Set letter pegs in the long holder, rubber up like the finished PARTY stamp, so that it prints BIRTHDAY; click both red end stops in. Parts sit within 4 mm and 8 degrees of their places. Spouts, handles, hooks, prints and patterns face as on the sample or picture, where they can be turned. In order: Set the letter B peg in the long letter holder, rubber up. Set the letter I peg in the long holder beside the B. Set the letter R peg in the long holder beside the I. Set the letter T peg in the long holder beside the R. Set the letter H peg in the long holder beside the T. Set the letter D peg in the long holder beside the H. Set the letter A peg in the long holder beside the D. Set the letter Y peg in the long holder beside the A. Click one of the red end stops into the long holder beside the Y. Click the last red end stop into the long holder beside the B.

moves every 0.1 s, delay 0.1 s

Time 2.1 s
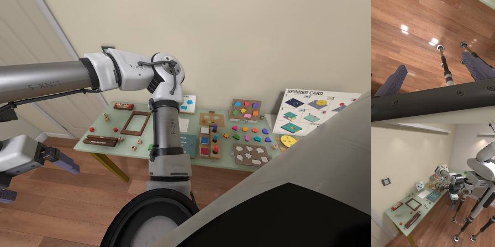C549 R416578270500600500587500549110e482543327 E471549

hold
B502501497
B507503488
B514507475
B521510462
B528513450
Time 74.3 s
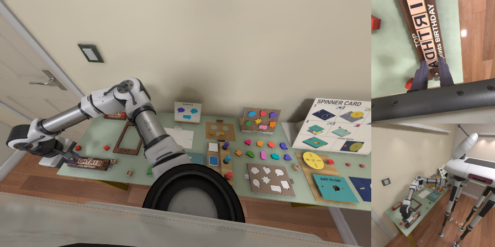C555 R369646297499600500490500401020e454570326 E507554

R501503500500499499513
R501501500
R501500500
hold
R500498500
R500496501
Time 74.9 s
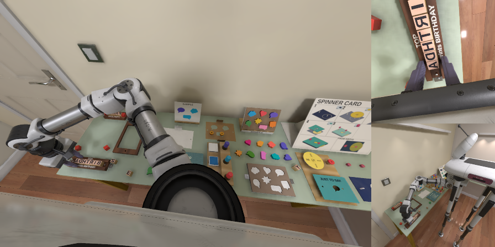C555 R370646297500600500490500400033e454570326 E507554

R500491501
R501483500
R507471502
R517460505
R535460510
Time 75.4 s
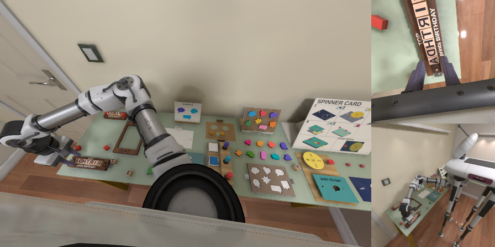C555 R371639298500600500490500400033e456566327 E507554

R549467514500499500500
R559478517500498500500
R563486518500497500500
R565492518499496499500
R566495518499496499500
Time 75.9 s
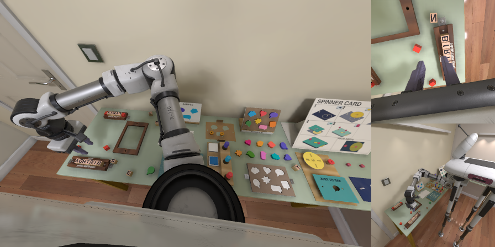C555 R395623305499600501493501400033e481555334 E507554

R566499517500495499500e570501502
R566500515500495499500
R567501514499495499500
R567500514499495499500
R567501513500494500500
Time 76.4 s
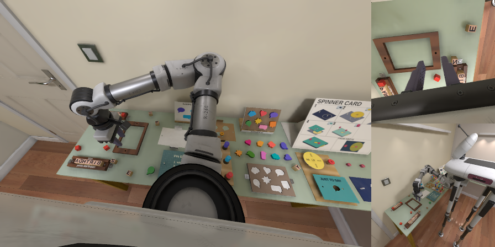C555 R429622313500600500501500400033e518555333 E507554

R566500511500494500500
R567500509500495499500
R567500508500495499500
R567501507500495499500
R567500505499494500500e559512442
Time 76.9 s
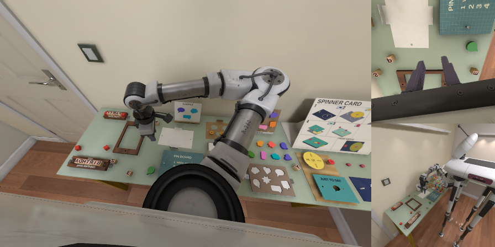C555 R464622318500600501511501401033e555557316 E507554

R567500503499494500500e554514436
R567500501500495499500e547514432
R567501499500495499500
R568500497500495499500
R568500496500495500500
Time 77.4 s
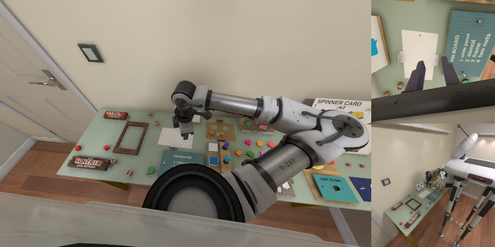C555 R499622320500600500521500402033e581564282 E507554

R567500494500495499500
R566500492500495499500
R567500490499494499500
R567500489499494500500
R566501487500495500500
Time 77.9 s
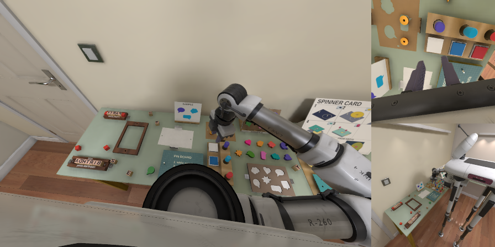C555 R533622316500600500530500405033e589570244 E507554

R565501485500495499500
R565500484500495499500
R565500484500494499500
R565500483500495499500
R564500481500495499500
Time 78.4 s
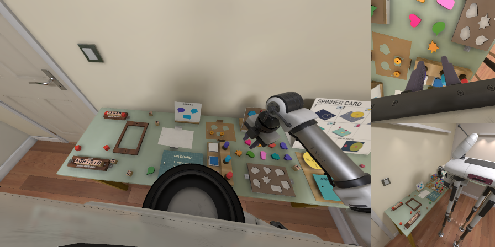C555 R567622308499600500539501408033e584574220 E507554

R564501480500495500500e493506482
R564503480500496500500
R564506480500496499500
R562510479499497499500
R560516479499498499500
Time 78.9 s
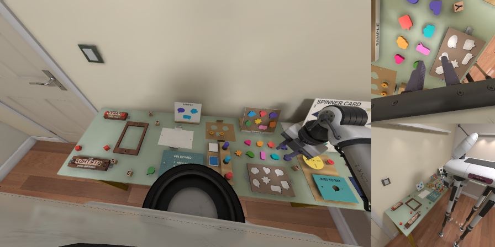C555 R601624298499600501546501411033e581576210 E507554

R551526483
R539532488500499499500
R522530494
R509521499
R502511501
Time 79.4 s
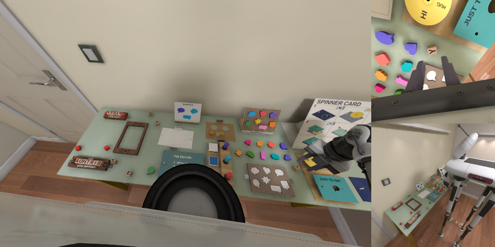C555 R624636289499600500548500412033e580581210 E507554

hold
hold
hold
hold
R500504501
R500509502500501500500
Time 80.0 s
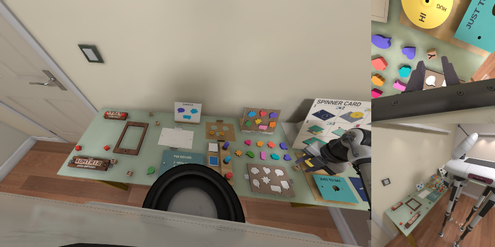C555 R624639290500600500548500412033e581582210 E507554

R500516502
R500520502e499514501
R499518501
R499513500500500500467
R500506500
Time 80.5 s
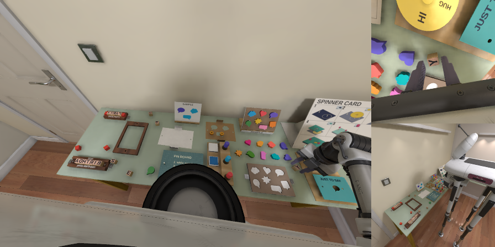C555 R624646290500600500547500412033e580587211 E507554

hold
hold
R500500500
hold
hold
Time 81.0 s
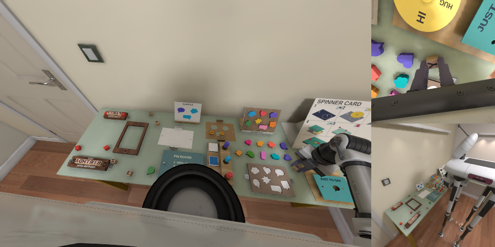C555 R624648291500600500547500412020e580588211 E507554

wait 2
R500493500
R499484500
R496469501
R489457504
R474453509500501500500
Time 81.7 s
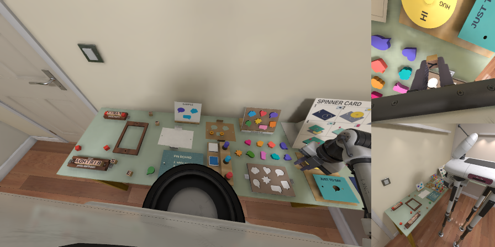C555 R623639291500600500547500412020e581584211 E507554

R459458514
R448468518500502501500
R443477520500503501500
R439485521500503501500e504497508
R437491520500503501500
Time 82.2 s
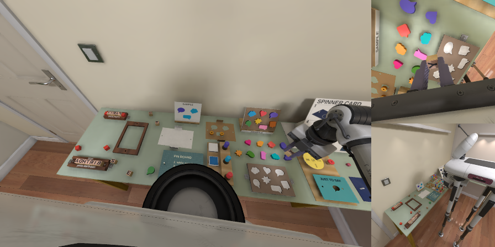C555 R600621299501600500544500410020e581574210 E507554

R436495521500504500500
R436498520500505500500
R436499520500505501500
R436500518501505501500
R435500517501505501500
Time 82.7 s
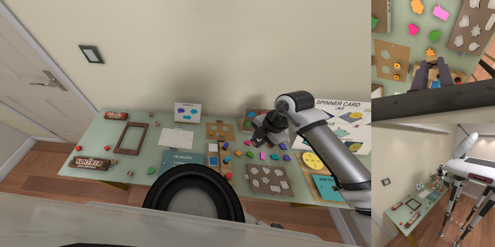C555 R567620309500600500537499407020e584574220 E507554

R435500516500505501500
R435500515500505501500
R435501514500505500500
R434500512500505500500
R433500511501505501500
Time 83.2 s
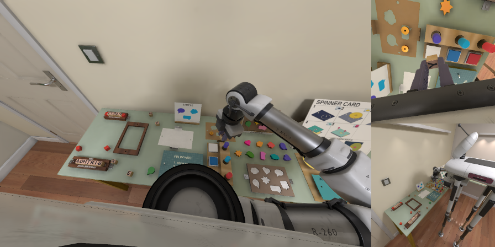C555 R533620316501600500528499404020e588569242 E507554

R434500509501505501500
R434500507500505501500
R434500505500505501500
R433500504500505501500
R433500502500505500500
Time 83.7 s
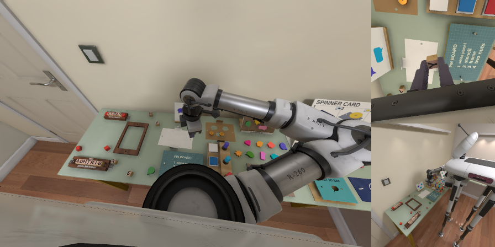C555 R499620320500600500520500402020e582562278 E507554

R433500501500505500500
R434500499501505501500
R434500497501505501500
R434500495500505501500
R433500494500505501500
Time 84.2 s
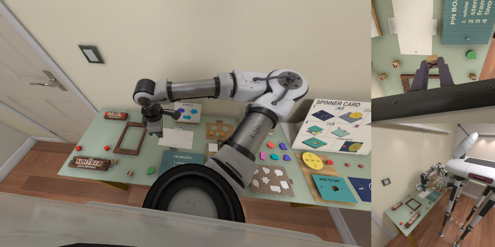C555 R464621319501600500511500401020e558555312 E507554

R434500492500505501500
R434500490500505501500
R434500489500505500500
R435500488501505500500
R435499487501505501500
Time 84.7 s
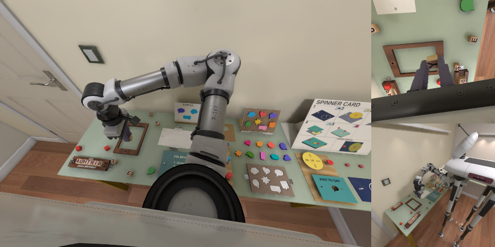C555 R430621314501600500502500400020e522551331 E507554

R435500486500505501500
R436501485500505501500
R436502484500504501500
R436504484500503501500
R436508483500503500500
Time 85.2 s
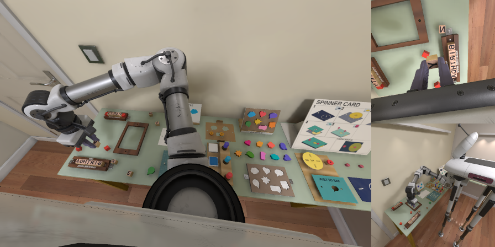C555 R397621307500600500493500400020e486551334 E507554

R438515483500503500500
R442522484501502501500
R453531488
R465536492
R480531496
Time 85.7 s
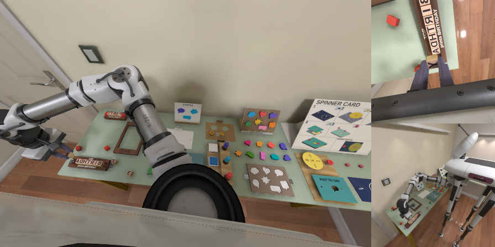C555 R368632298500600500490500401020e455559325 E507554

R492522499
R499511501
hold
hold
hold
hold
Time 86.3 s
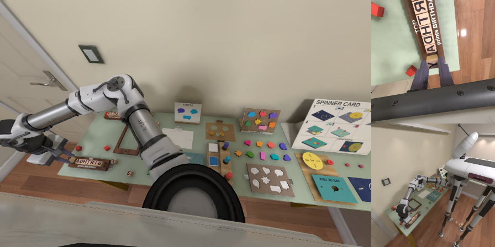C555 R364640298500600500490500401020e450565323 E507554

R501502500
R502505500
R502509500
R501510500
R501509500500499500500
R501507500
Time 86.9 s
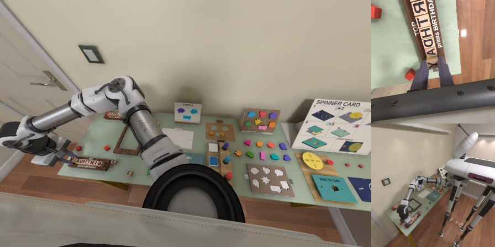C555 R365643298500600500490500400020e450566324 E507554

R501507500
R501508500
R501509500
R501510500
R501508500
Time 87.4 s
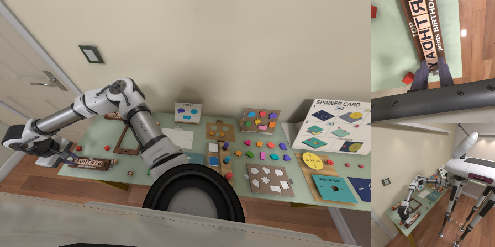C555 R365647298499600500491500400020e450568324 E507554

hold
hold
R501508500
R501509500
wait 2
R501505500500500499513
R501501500
hold
R501500500
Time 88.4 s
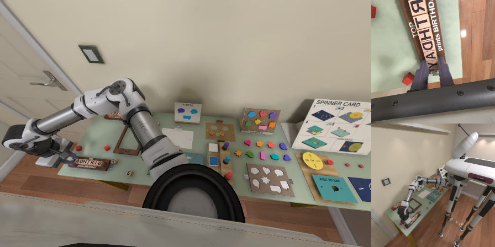C555 R365646298500600500491500400020e450568324 E507554

R501499500
R500496500
R500491500
R499486501
R497482506500495500500
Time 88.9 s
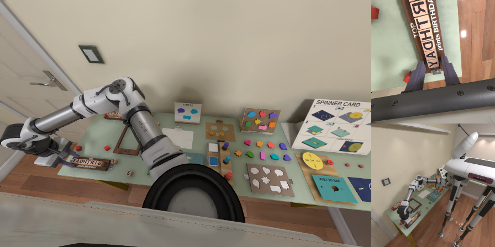C555 R365644298500600500491500400033e450567324 E507554

R494481512500489500500
R490485522500481500500
R486492530500474500500
R485500532500473500500
R487505529500476500500
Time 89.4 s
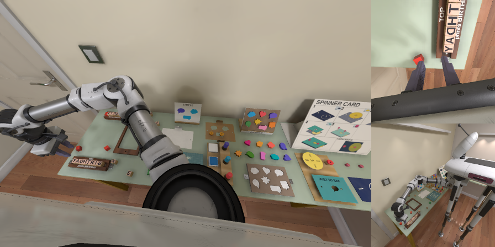C555 R361637308500600500521500402033e450566323 E507554

R491509520500484500500
R495510512500491500500
R498507505
hold
hold
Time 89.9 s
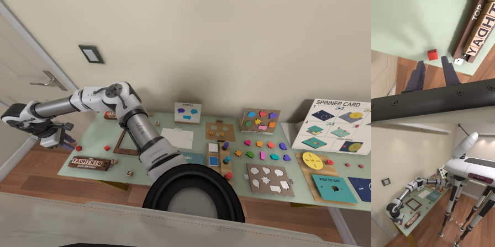C555 R357641315500600500541500409033e447570322 E507554

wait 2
R499504500
R499508500500501500500
R499515500
R499518500
R499516500
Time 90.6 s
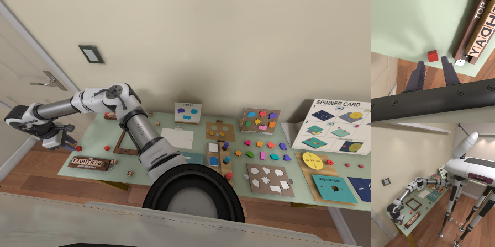C555 R357644315500600500539500408033e446571321 E507554

R500510500500500500467
R500505500
hold
R500501500
hold
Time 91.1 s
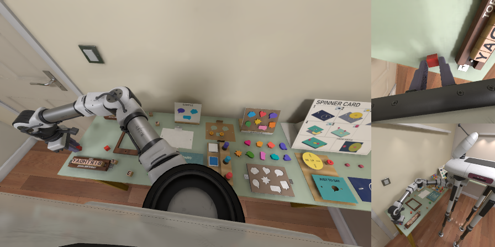C555 R357649315500600500539500408021e446574321 E507554

hold
R500494500
R500485500500501500500
R500474498500505500500
R501468493500511500500
R503471481500519500500
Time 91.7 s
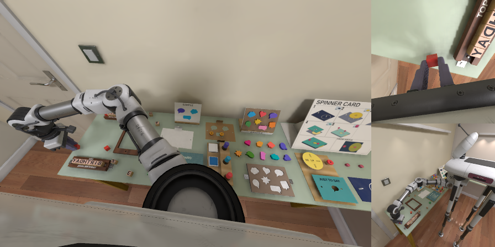C555 R357643315500600500537500407020e446571321 E507554

R505480470500526500500
R507494465500527500500
R506505467500525500500
R504512478500517500500
R502513489500508500500
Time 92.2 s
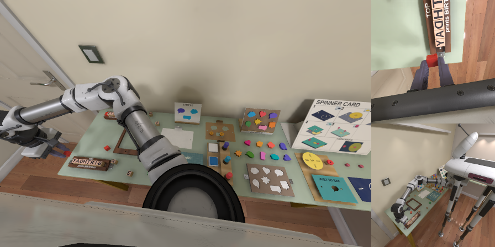C555 R359636301500600500497500400020e447564321 E507554

R501509496
hold
hold
hold
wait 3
R501504500
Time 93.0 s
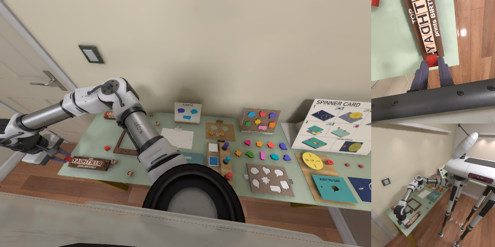C555 R360639298500600500490500401020e446566321 E507554

R501509500
R502512500
R502511500
R501510500
R500508500
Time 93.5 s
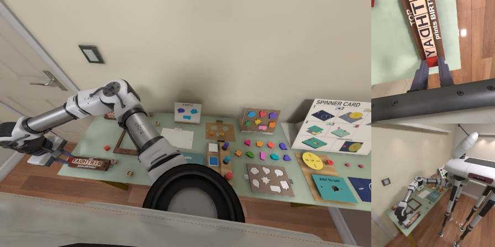C555 R361644298500600500490500401020e447568321 E507554

R500505500
hold
hold
hold
R500503500
R500506500
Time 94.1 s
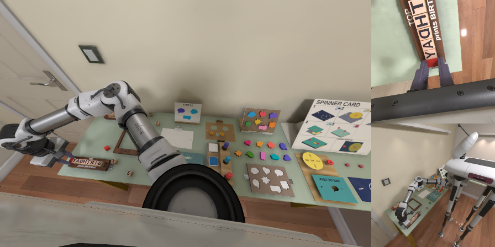C555 R361646298500600500490500401020e446569321 E507554

R500509500
R501512500
R501512500
R501512501
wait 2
R500505500
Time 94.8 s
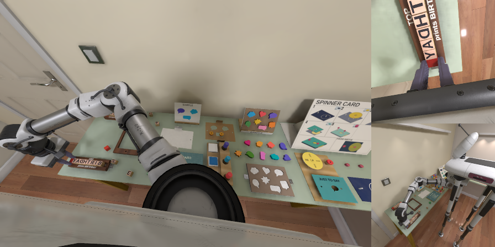C555 R360647298500600500490500401020e446570321 E507554

R500500500
R500499500
hold
hold
R500499500500501500513
hold
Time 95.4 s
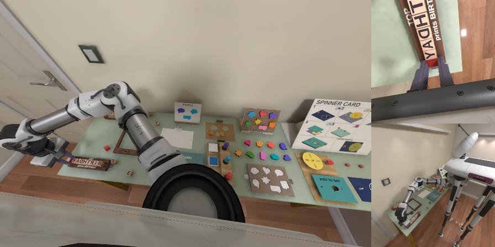C555 R360646298500600500490500401020e446569321 E507554

hold
hold
hold
hold
R500496500
R500489500
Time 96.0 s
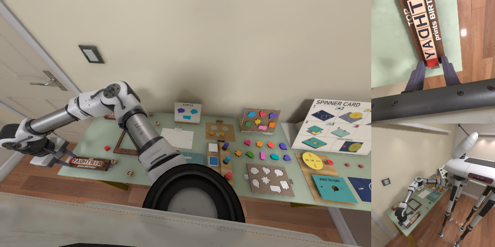C555 R360646298500600500489500401033e446569321 E507554

R505482503500502500500
R514478508500506500500
R527480514500513500500
R538487519500521500500
R545494522500527500500
